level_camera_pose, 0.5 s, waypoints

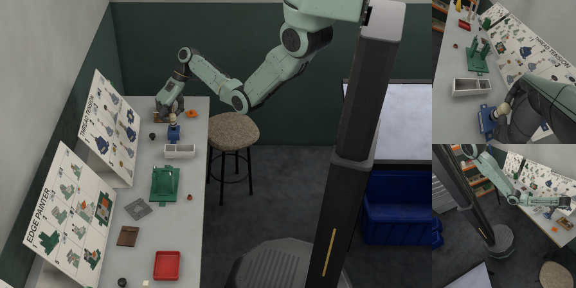R -188 1217 1546, 0 100 0, -72 0 -70, 16, tips 22 32 129, 23 81 130, 8 52 89, -14 49 80. Base. Camera 1313, 0 66 75, 100 1 0
R453804637500600500428500430016t500500500i500500500m500500500r500500500 B500500500

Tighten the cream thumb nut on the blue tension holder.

R453804636500600500505500400016r500500499
